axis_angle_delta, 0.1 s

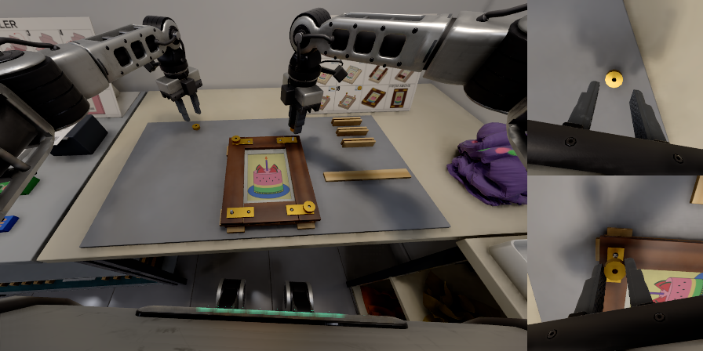R 525 -70 98, 0 0 -100, -93 -38 0, 25. L 613 255 70, -1 0 -100, 86 -51 0, 38. Base. Head 2 53. Camera 114 3 406, 60 2 -80, 4 -100 0

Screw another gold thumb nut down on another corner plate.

right position: 0.0 0.0 -0.2; rotation: -0.12 0.10 -0.99 0.1; gripper: 0.1
head: -0.1 -0.1
